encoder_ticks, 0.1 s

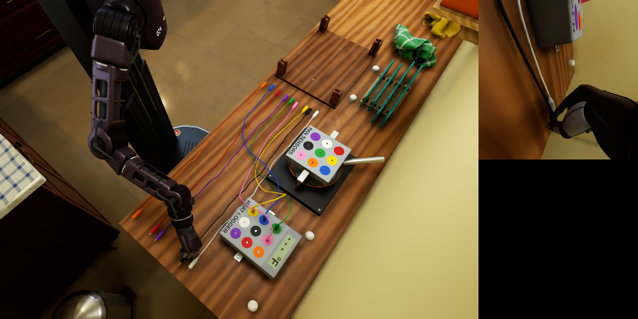R joints -18 45 21 78 -1 -51 16, 280 -650 28, -34 -55 -76, 85 -53 -1, 2, tips 12 29 104, 14 50 105, 5 37 57, -8 34 52, -17 33 47. Torso joints 801. Base. Camera 476 -764 942, -7 46 -89, 99 12 -2
1846,2557,2289,2934,2034,1464,2235,2,12,29,104,14,50,105,5,37,57,-8,34,52,-17,33,47,801,0,0,2048

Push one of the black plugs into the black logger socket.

1833,2564,2300,2956,2047,1446,2229,0,14,35,102,14,43,103,5,37,55,-8,34,50,-17,33,45,801,0,0,2048
